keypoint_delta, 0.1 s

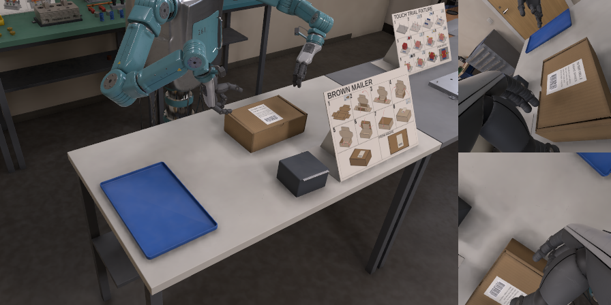R 55 694 1201, 80 41 44, -37 91 -16, 41, tips 15 8 124, 15 85 125, 6 43 74. L 307 728 1437, -3 100 -8, 41 8 91, 63, tips 15 -8 124, 21 -85 125, 4 -86 125. Base. Camera 905, 4 60 80, 100 -6 0

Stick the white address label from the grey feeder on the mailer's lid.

done
